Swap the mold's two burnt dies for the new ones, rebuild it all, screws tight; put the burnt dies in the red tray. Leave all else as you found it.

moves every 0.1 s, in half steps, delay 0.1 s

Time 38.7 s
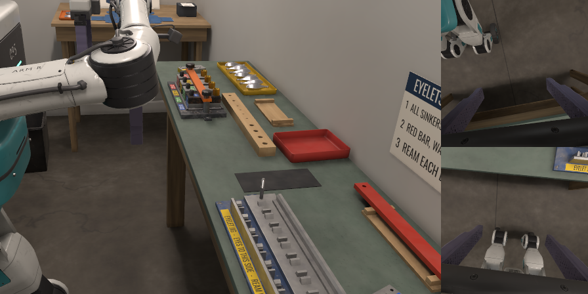C526 R463604475500600500518500402128e473549401 L417591549500600500482500598128e348536576

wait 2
L506502498499500498500
L513504495496500495500
L520504492494498492500
L528504488494498490500
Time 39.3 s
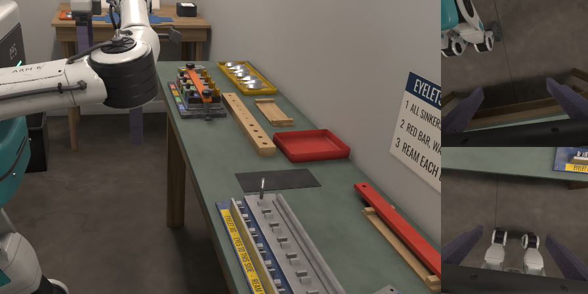C526 R463604475500600500518500402128e473549401 L418591548502600498482502598128e348536577

L536506483490498487500e506506504
L545506479489498483500e504508505
L553504476485498480500e507514506
L559502471483498479500e510516509
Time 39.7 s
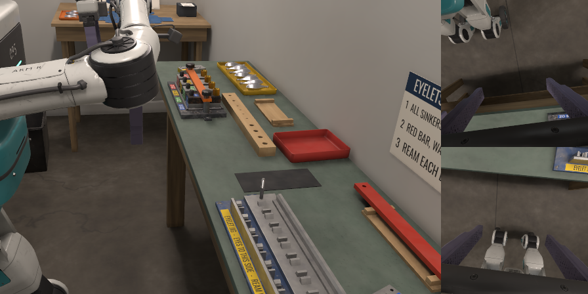C526 R463605475500600500518500402128e473549401 L427592544514599491481512597128e349538578

L567498468481496475500e508518510
L572496464480494472500e506520508
L575490462479494470500e510522509
L581482460476496469500e514526512
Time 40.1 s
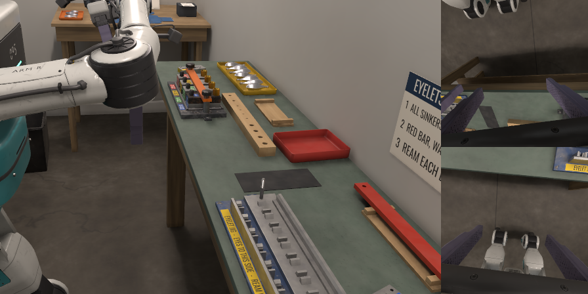C526 R463604475500600500518500402128e473549401 L442592536532592477482530594128e352542580

L584474458473494466500e516524508
L586466457470494465500e515524509
L586458457469494463500
L588448461467492462500
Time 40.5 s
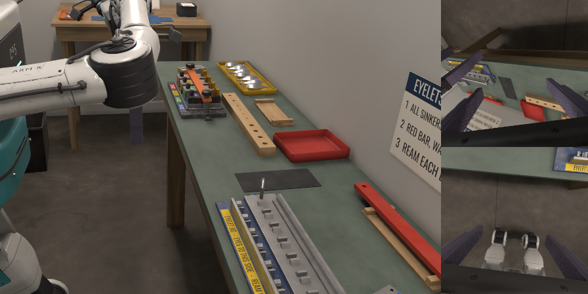C526 R463604475500600500518500402128e473549401 L461586527555574461489553584128e356548583

L588440466468492459500
L587432475471494456500
L587424485475494450500
L587420496481494443500
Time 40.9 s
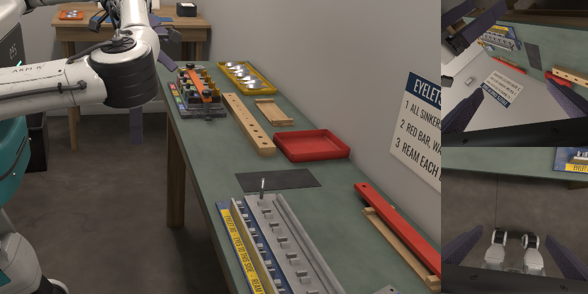C526 R463604475500600500518500402128e473549401 L480572520576542450506572569128e361555585

L580424504496496439500
Re498500501 L568434506512496441500e543538504
L554450504524498444500e540524503
L544458497535500444500e540520503
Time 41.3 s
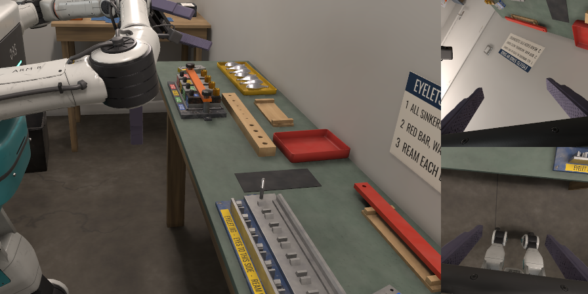C526 R463605475500600500518500402128e473549401 L497556520587506451535563570128e370565586

L538472486541500448500e543518499
L531474476543502452500e546516496
L523476462545506453500
L516480446546508450500e552506494
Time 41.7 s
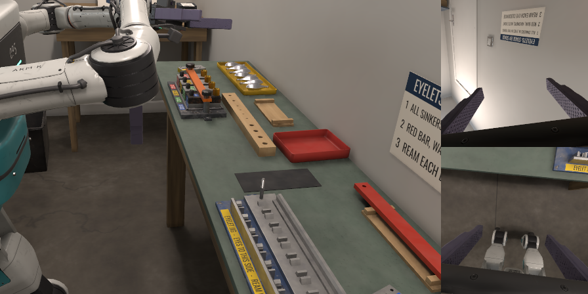C526 R463604475500600500518500402128e473549401 L504550515584487448554521582128e381569586

L508484425548514450500e557504491
L499494409551520451500e562500487
L487504397553524450500e558488489
L476522391555528449500
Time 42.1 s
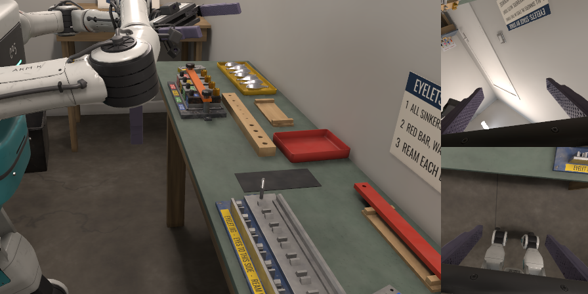C526 R463604475500600500518500402128e473549401 L505547498570479431561467572128e393569584

L469536389557532450500
L462554392561534453500
L455572404561536455500
L453590420565538458500
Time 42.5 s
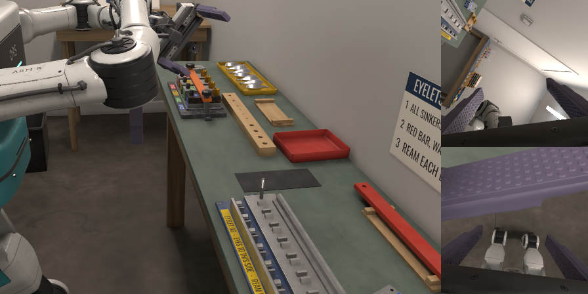C526 R463604475500600500518500402128e472549401 L497557473543494410552420531128e407564580

L458604440566538462500
L462612466569540467500
L465618493572540470500
L472616520574538474500e530428464
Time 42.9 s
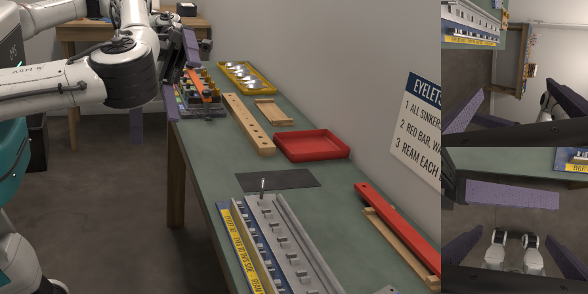C526 R463605475500600500518500402128e472549401 L488581462517533407527408472128e417553573

L480604545571536479500e526424459
L488584566567532485500e520430459
L494564578563526491500e514434460
L497544586558520493500e507436460
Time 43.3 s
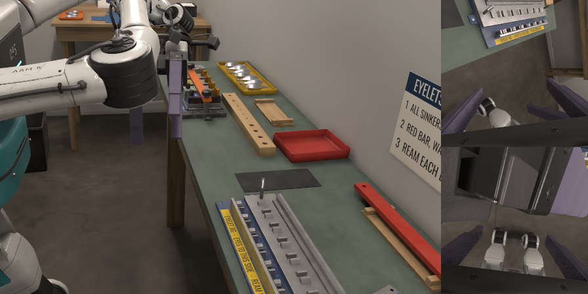C526 R463604475500600500518500402128e472549401 L484602474504575434500434425128e423538565

L499528587555516497500e502442462
L499514587549512499500e500448463
L502502582543508499500e497452467
L502494577539504499500e496458469
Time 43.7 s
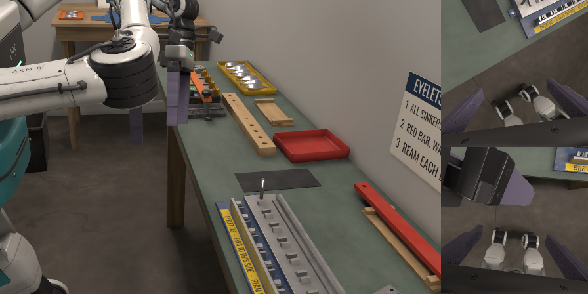C526 R463605475500600500518500402128e472549401 L484607493500595468489468406128e424526557

L501488569535502501500e495464472
L500486558529502501500e496470476
L500486548522502502500e496476480
L500488537518500501500
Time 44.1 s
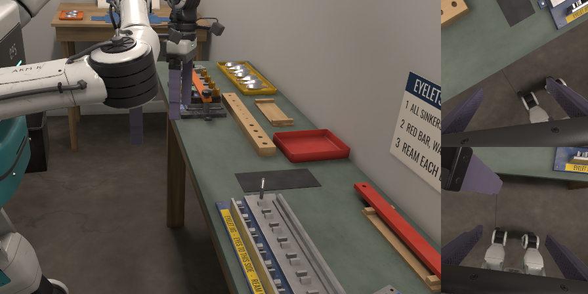C526 R463604475500600500518500402128e473549401 L484605508500600492487492401128e423517551

L502490525513500499500
L499494513506500500500
L500498504
hold
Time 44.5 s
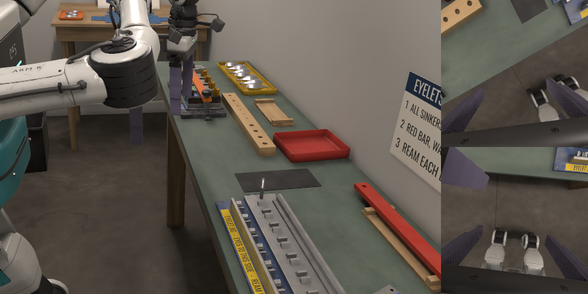C526 R463605475500600500518500402128e473549401 L484603513500600500487500401128e422515549

hold
hold
B502500503
B507500513
B513500526
